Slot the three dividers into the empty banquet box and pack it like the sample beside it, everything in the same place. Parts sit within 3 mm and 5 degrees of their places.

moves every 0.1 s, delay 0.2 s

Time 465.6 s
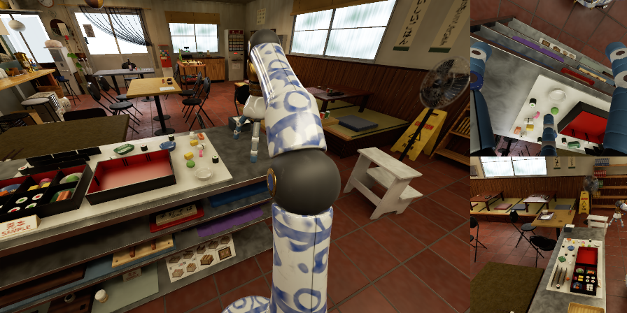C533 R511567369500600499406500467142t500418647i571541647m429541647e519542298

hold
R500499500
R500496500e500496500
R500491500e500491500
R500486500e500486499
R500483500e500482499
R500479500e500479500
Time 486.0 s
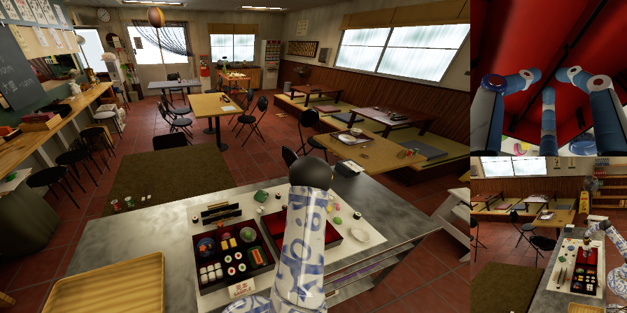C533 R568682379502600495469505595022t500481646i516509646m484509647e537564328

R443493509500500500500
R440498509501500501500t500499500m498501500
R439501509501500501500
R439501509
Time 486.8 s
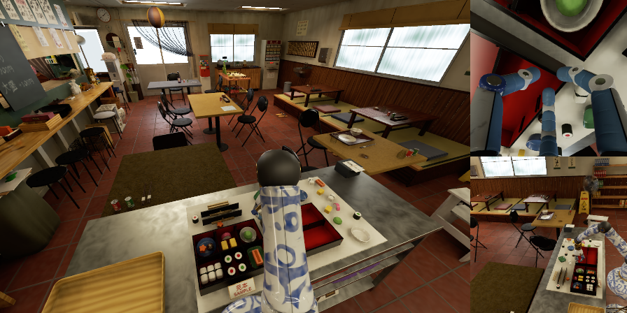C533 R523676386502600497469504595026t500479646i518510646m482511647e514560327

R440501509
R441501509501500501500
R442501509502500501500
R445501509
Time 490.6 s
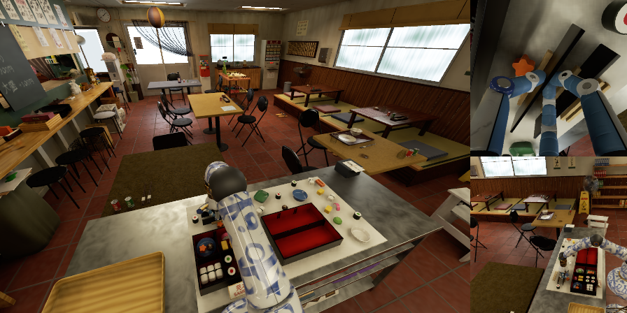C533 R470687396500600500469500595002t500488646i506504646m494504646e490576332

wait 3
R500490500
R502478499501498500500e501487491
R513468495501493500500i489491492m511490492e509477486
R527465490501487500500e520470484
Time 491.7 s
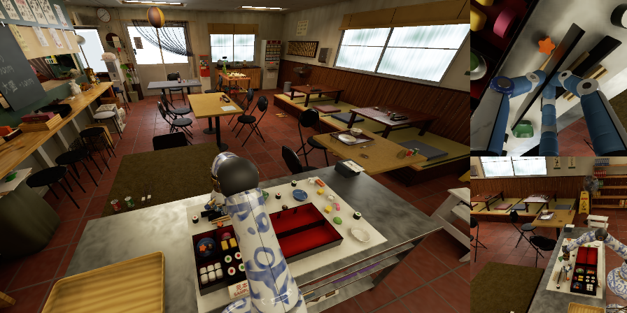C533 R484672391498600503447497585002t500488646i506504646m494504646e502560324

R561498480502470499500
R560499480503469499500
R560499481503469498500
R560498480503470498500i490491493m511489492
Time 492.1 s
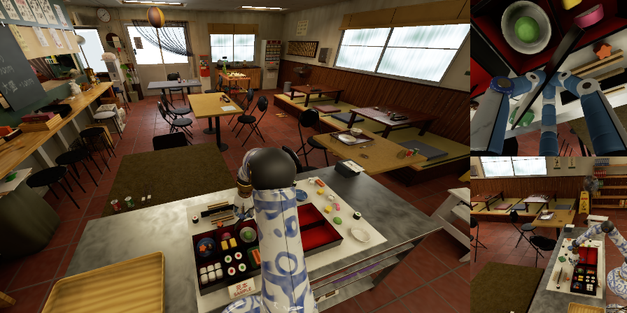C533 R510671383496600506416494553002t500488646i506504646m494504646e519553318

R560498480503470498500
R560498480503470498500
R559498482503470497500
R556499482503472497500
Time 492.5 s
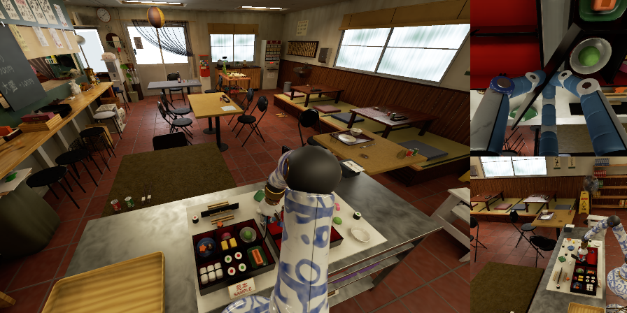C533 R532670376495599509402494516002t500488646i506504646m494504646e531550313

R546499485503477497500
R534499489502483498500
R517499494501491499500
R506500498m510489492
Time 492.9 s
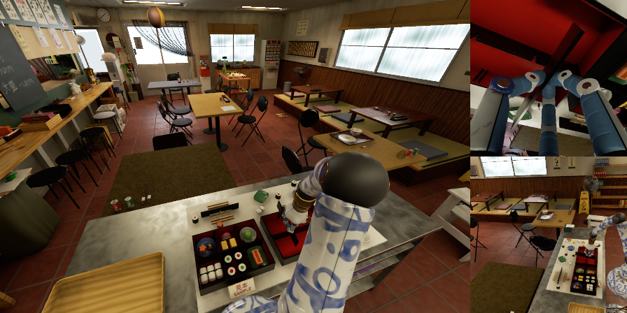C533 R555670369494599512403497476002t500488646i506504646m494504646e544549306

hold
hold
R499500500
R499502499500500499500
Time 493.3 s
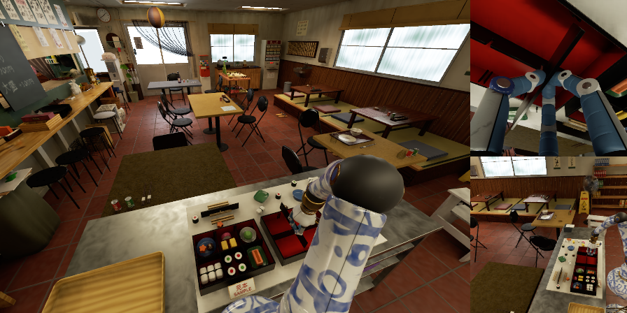C533 R560669367494599513405498469002t500488646i506503646m494503646e547549304

R498504499501501498500
R498505499501501497500i491492494m509489492
R499505499
R499505499
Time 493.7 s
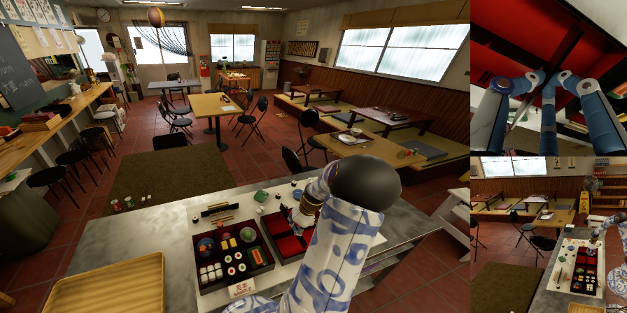C533 R559671367496599513405500470002t500488646i506503646m494503646e547549305

R500505499
R500505500
R500505499
R501504497
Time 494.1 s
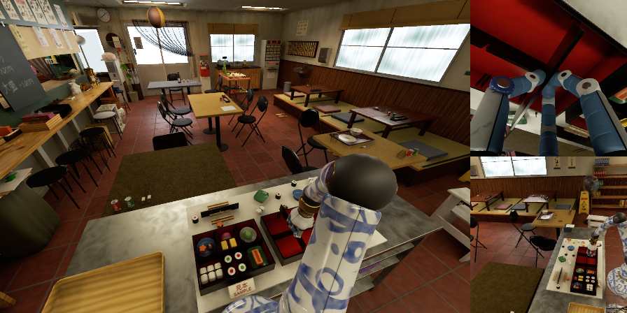C533 R559673367497599513405501470002t500487646i506503646m494503646e547550306

R502503496
R501503497499500500500
R500503500497500499500i487493492m513493492
R500504502496500499500
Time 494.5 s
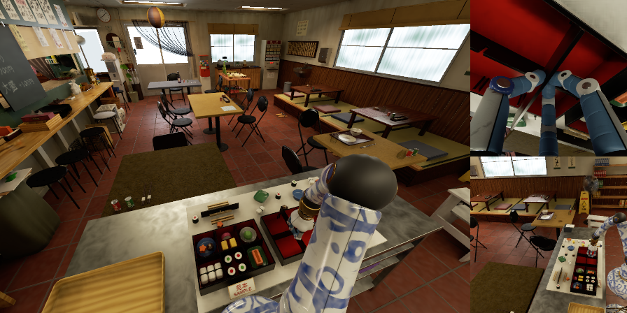C533 R560675366497599514405501470002t500487646i506503646m494503646e547550306

R499505502495500498500
R499505502496500498500
R499505502497500499500m513492491
R499505502497500499500
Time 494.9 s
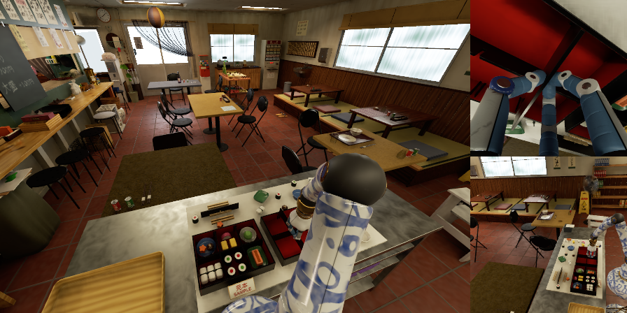C533 R559677366499600507405501469002t500488646i506504646m494504646e546552311

R500505502
R499505501
R499505501500500500500
R500506501
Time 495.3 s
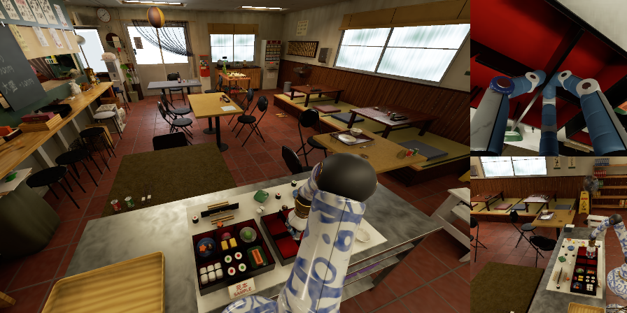C533 R559679366500600504405501469002t500488646i506504646m495504646e546554313

R500506500
R500505500
R499505500
R500506500
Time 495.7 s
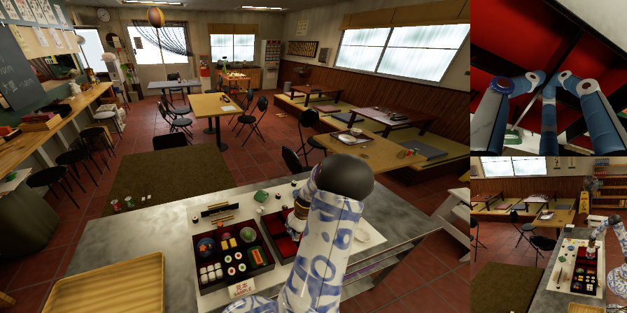C533 R559682367500600504405501469002t500488646i506504646m495504646e546555315

R500506500
R500505500
R500504500t500507497i492495495m508495495
Rt500501499i499499499m501499499
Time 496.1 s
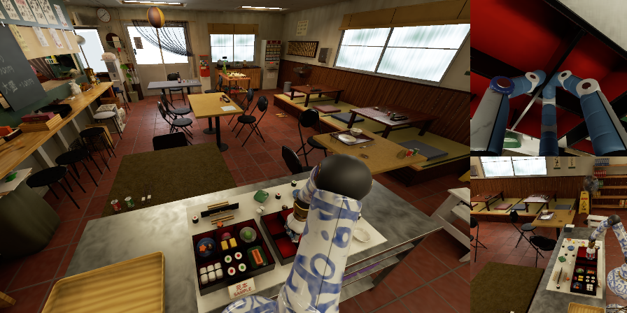C533 R559684367500600504405501469002t500488646i506504646m495504646e546556316

Rt500499500i501500500m499500500
R500500499t500499500i501501500m499501500
Rt500498500i502501500m498501500
Rt500498500i502501500
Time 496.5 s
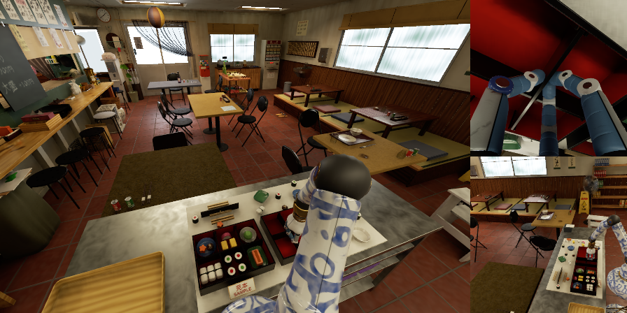C533 R559685367500600504405501469005t500486647i507505647m493505647e547557317

Rt500497500i502501500m498501500
Rt500499500i503502500m497502500
Rt500501500i504502500m496502500
hold
Rm497501500
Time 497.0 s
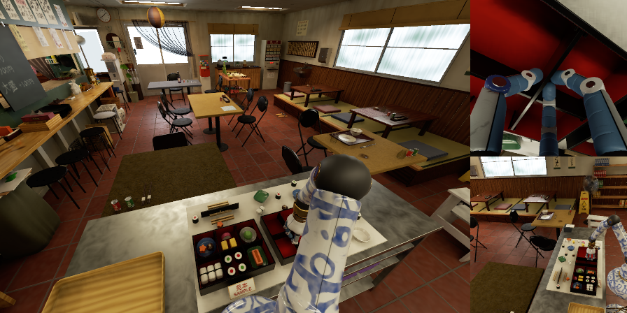C533 R559685367500600504405501469011t500483647i510506646m490506646e547557317

hold
hold
R499486501
R496473502500502500500
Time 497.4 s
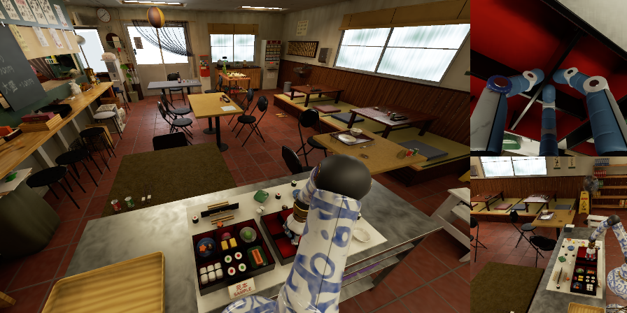C533 R559685367500600504405501469014t500485647i513508646m487508646e547557317

R479471509500511501500
R459477518499520501500t500497500i503501500m497501500
R447488524499525501500t500494500i505503500m495503500
R444497525499528501500
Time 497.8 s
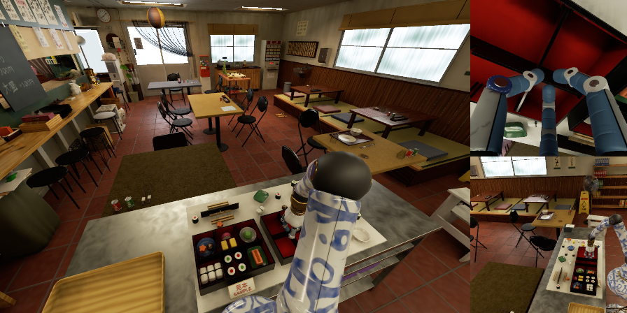C533 R553676369500600504402501480015t500485647i513508647m487508646e543553313

R443501525499529502500
R442502525500529502500i502501500
R442503525500529501500
R443502525500528501500
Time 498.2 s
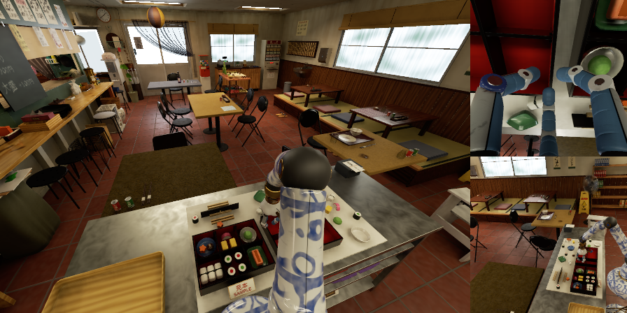C533 R526674381500600502403499526026t500479647i518510646m482511646e525555321

R443502525500528501500
R443502525500529501500
R442503525500529501500
R443503525500529501500
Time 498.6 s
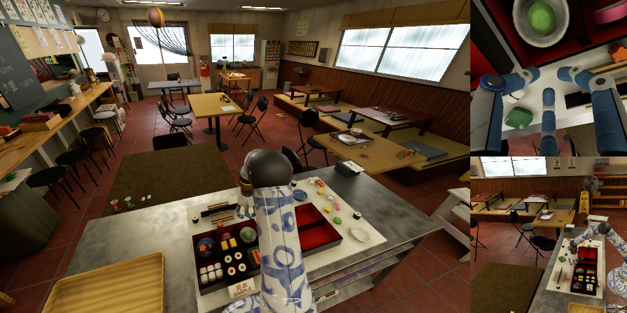C533 R501675392501600501423500564026t500479647i518511646m482511646e509562327

R445502524500528501500
R448502523500526501500
R457502519500521501500
R468501514500516501500
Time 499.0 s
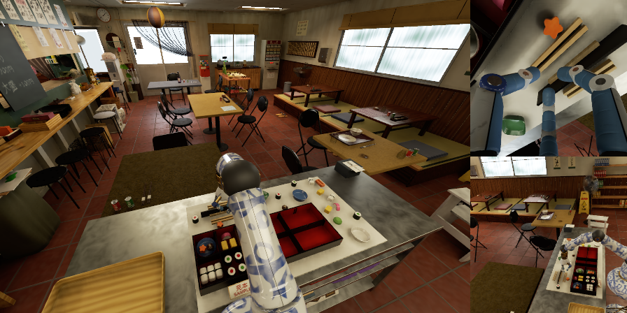C533 R478676402501600500455501589026t500479647i518511646m482511646e495574333

R483500507501509501500
hold
hold
R501500500500500500500
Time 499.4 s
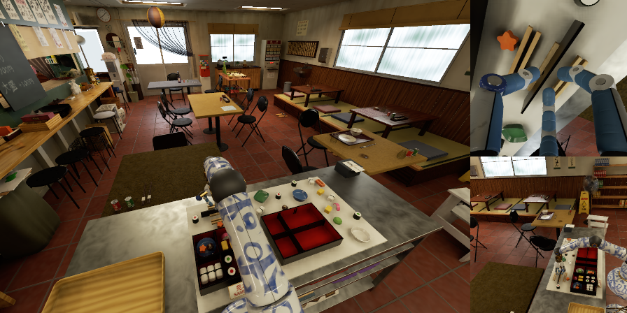C533 R469677405500600500469500595026t500479647i518511646m482511646e490579335

hold
hold
R497507504
R494515507
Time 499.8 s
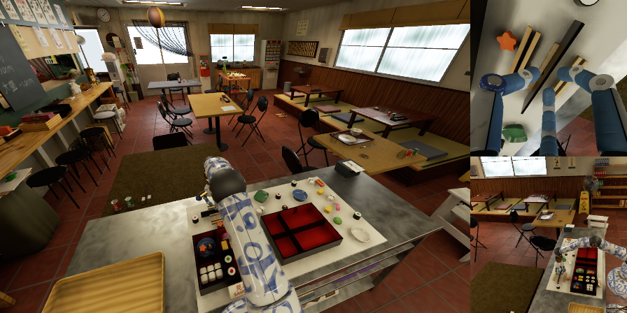C533 R469677405500600500469500595026t500479647i518511646m482511646e490579335

R495520506
R498520502
R500516500
R500510500
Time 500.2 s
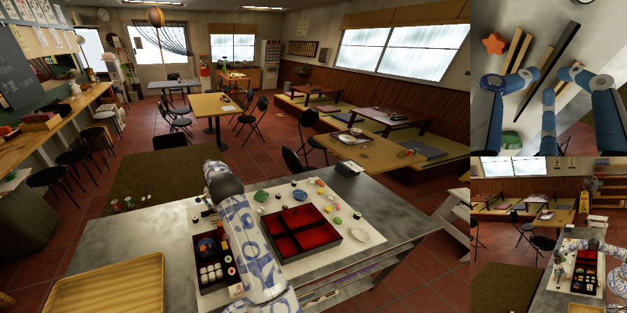C533 R467683407500600499469501595026t500479647i518511646m482511646e489585337

R500505500
hold
hold
Rt500503500i498499500m502499500
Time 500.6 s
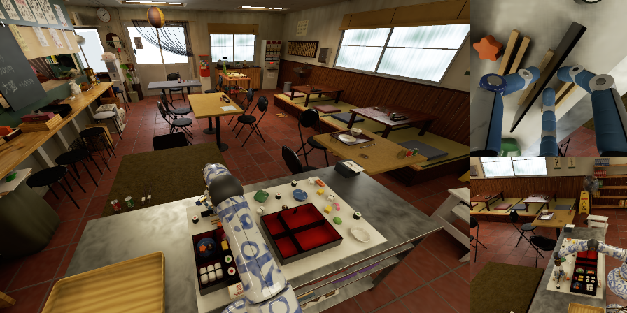C533 R467687408500600500469500595026t500479647i518511646m482511646e489587338

Rt500506500i496498500m504497500
R500500500
Rt500506500i496497500m504497500
Rt500506500i496497500m504498500
Rt500506500i496497500m504498500
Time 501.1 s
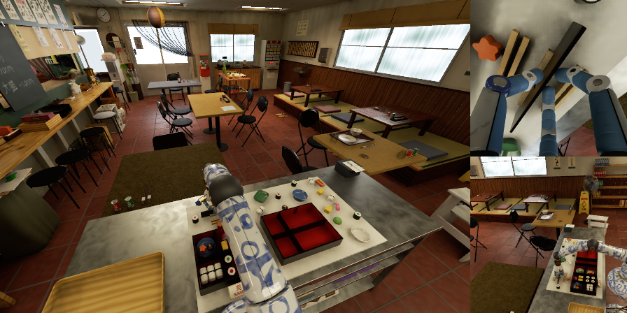C533 R467687408500600500469500595018t500484647i515509647m485508647e489587338

Rt500506500i496498500m504498500
Rt500500499i495497500m505497500
Ri495497500
Ri494496499m506496499
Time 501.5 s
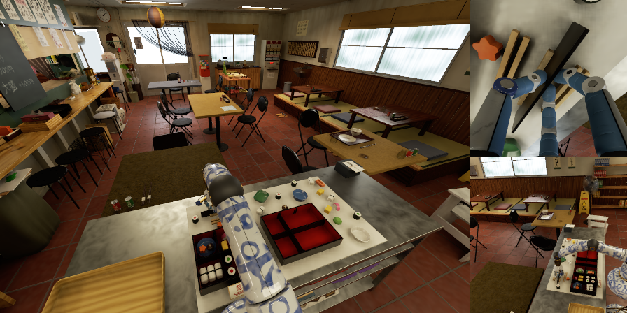C533 R467687408500600500469500595009t500489648i511507647m489507647e488587338

Ri494496499m500499499
Rt500504498i496497497m504497497
Rt500509496i492495494m508494494
Rt500513494i488492491m514492491
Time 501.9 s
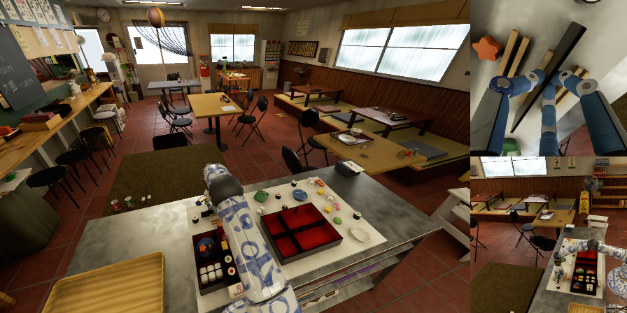C533 R467687408500600500469500595005t500486647i507505647m492505647e489587338

Rm513492492
hold
Rm511492493
hold
hold
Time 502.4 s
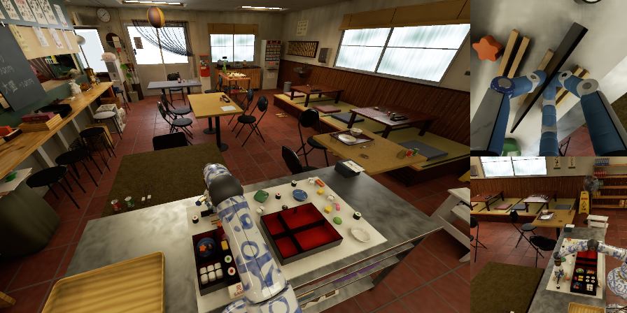C533 R467687408500600500469500595002t500488646i506504646m494505646e489587338

hold
R500489500
R502477499500499500500
R510465497500496500500
R521460494501492500500
R539469489501485500500e520463484
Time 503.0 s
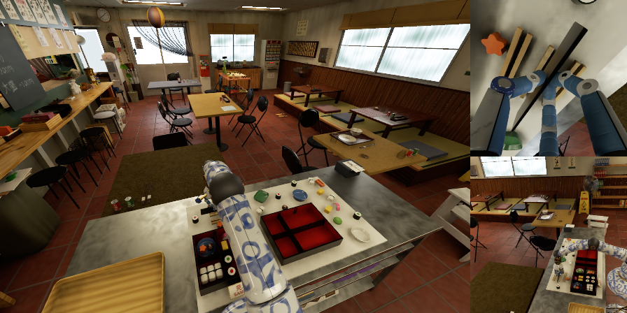C533 R468679407500600500466500594002t500488646i506504646m494505646e490582336

R554482484501479500500i488492491m512492492
R560493482501477500500
R562498482502477500500
R561500482502476499500
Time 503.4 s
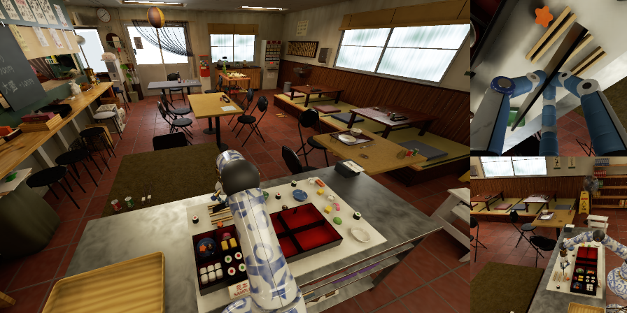C533 R485670402499600502446497584002t500488646i506504646m494505646e498570331

R562500482502476499500
R562499482502476499500
R561499482502476498500
R561500482502476498500
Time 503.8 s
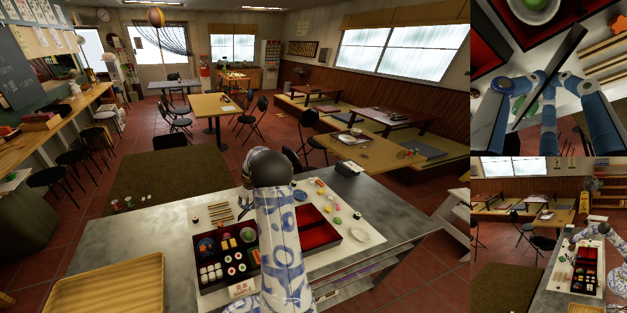C533 R515670394497600506418494556002t500488646i506504646m494505646e518558325

R561500483502476498500
R562499483502477498500
R561499482502477498500
R561500481502476498500
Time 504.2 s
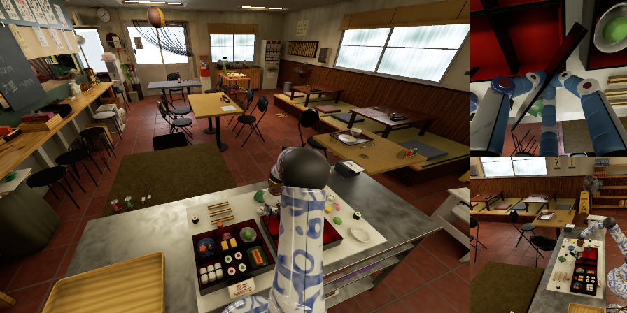C533 R541670387497600509403495524002t500488646i506504646m494505646e533555319

R561500482502476498500
R560500483502477498500
R556499484502478497500
R546500486502482497500
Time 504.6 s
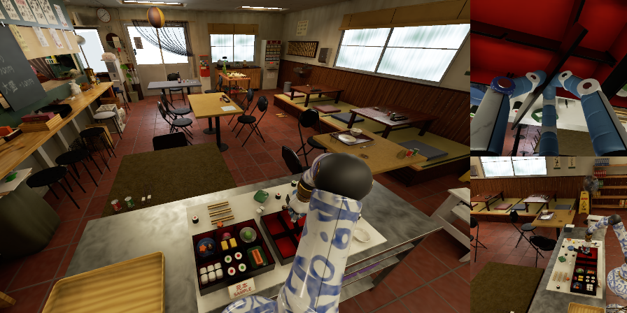C533 R564670380496599510400496494002t500488646i506504646m494505646e545555315

R534500490502487498500
R519499495501493499500
hold
R500500500
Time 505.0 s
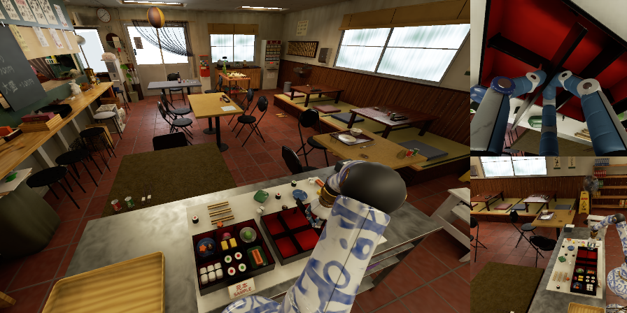C533 R582669375496599513405499470002t500488646i506504646m494505646e557557310

hold
hold
R499502500501500499500
R499504499
R499505498501500499500
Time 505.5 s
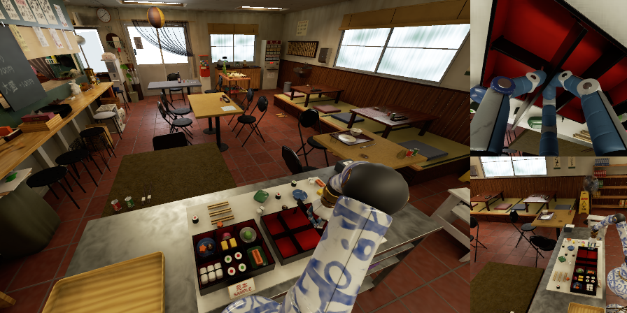C533 R583670375496599513405500469002t500488646i506504646m494505646e557557309

R500505499
R500505500
R500506500
R500506500
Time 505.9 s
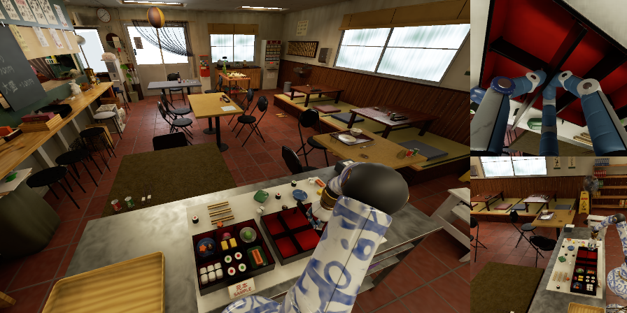C533 R583672375497599514405501469002t500488646i506504646m494505646e557557309

R500505499
R501503497
R501502495
R500503497499500499500
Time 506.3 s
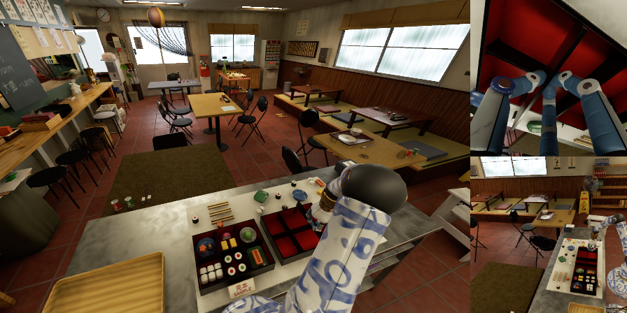C533 R583674374497599514405501469002t500488646i506504646m494505646e558558310

R500503500497500498500
R500504502496500498500
R499505502495500499500
R499505502496500499500
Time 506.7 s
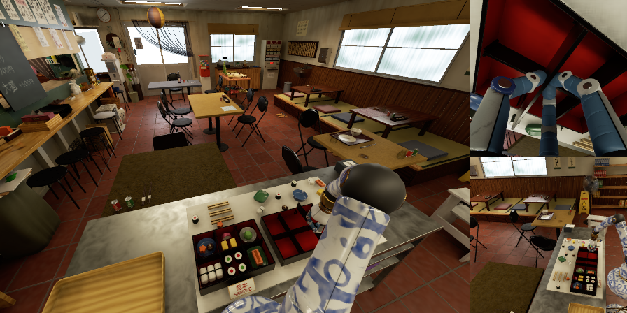C533 R583675373498599512405502469002t500488646i506504646m494504646e558558311

R500505502497500499500
R499505502497500499500
R499505502498500499500
R499506501
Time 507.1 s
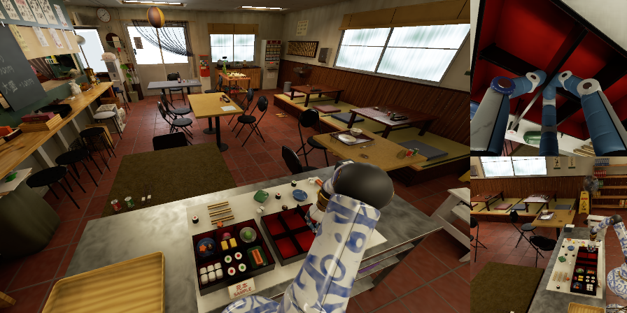C533 R583678374500600505405502469002t500488646i506504646m494504646e557561316

R500505500
R500505500
R500506500
R500506500
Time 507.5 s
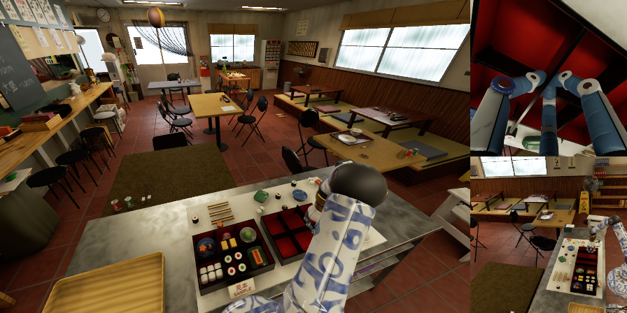C533 R583680374501600504405502469002t500488646i506504646m494504646e557562317

R500506500
R500505500
R499505500
R499505500
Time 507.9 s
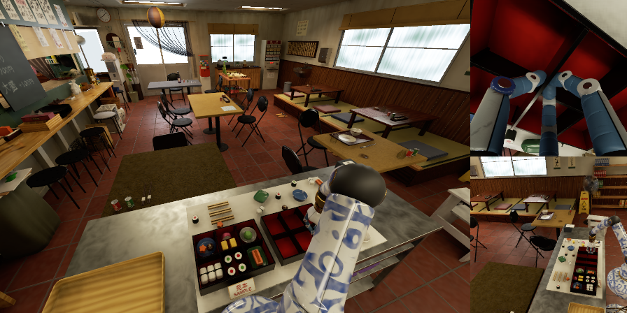C533 R583683374501600504405502469002t500488646i506504646m494504646e558564318

R500504500t500506497i494496496m506496496
R500502500t500501500i499500500m501500500
Rt500499500i501500500m499500500
R500500500t500498500i501500500m499500500
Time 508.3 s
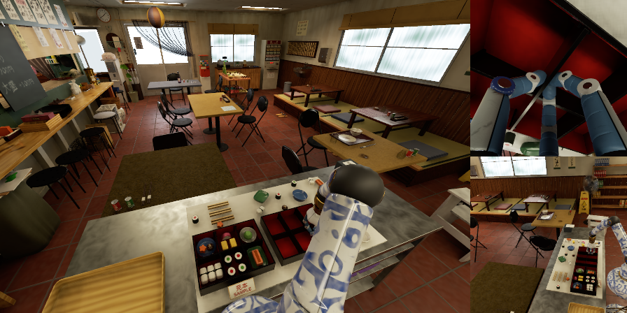C533 R583685374501600504405502469002t500488646i506505646m494505646e558565319

Rt500498499i502501499m498501499
Rt500498499i502501499m498501499
Rm498501500
hold
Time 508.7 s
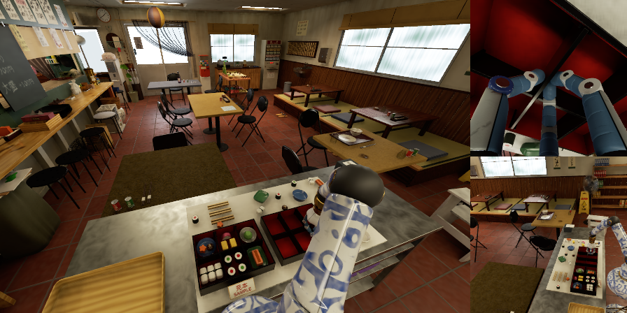C533 R583685374501600504405502469006t500486647i508506646m493506646e558565319

Rt500501501i503501501m497501501
Ri503501501m497501501
Rt500501500i503501501m497501501
hold
hold
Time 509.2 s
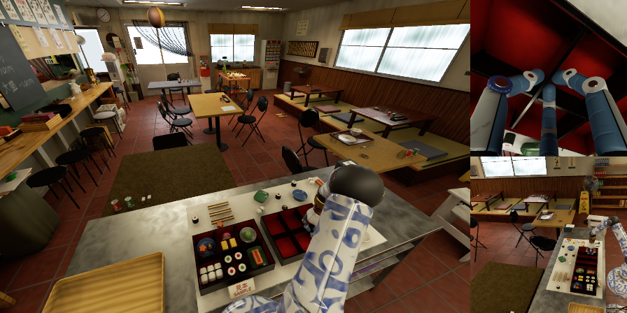C533 R583685375501600504405502469012t500485647i512507646m489507646e558565319

R500487500m498500500
R504475500499502500500e492489492
R520473497498513500500e496493494
R538479495498525500500t500497500i503501500m497502500e504501498
R552489493497533500500t500495500i504502500m496502500
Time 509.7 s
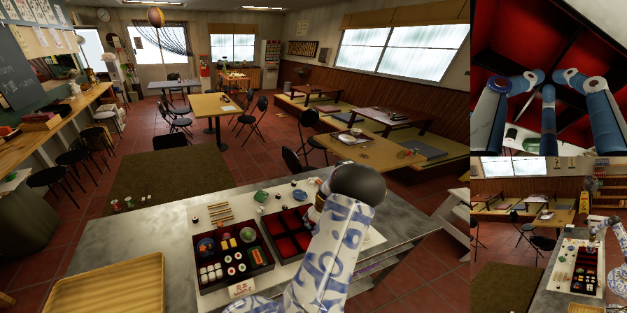C533 R584678374501600503404502472013t500485646i512508646m487507646e556562317

R557498493497536499500t500496500
R558504493497537498500
R559505493497537497500
R559505492497537497500
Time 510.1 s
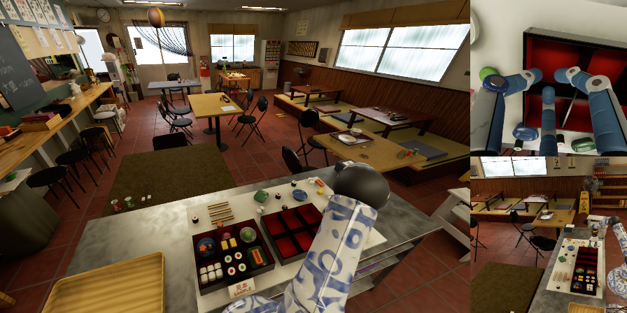C533 R606675372502600498402502521021t500481646i515509646m484509646e563569320

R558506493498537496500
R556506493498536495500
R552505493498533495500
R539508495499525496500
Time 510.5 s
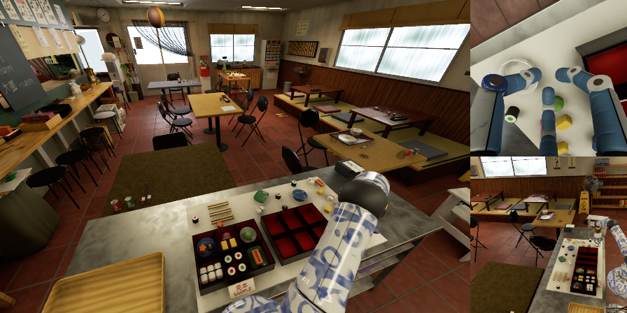C533 R628677369503600493424507564022t500481646i516509646m483509646e571581323

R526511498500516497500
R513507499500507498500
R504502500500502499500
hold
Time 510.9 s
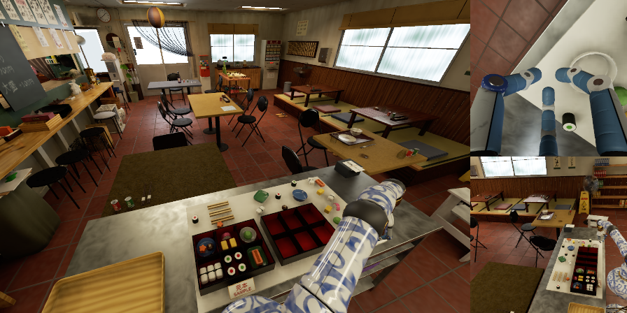C533 R646681366505599488455512588022t500481646i516509646m483509646e581601324

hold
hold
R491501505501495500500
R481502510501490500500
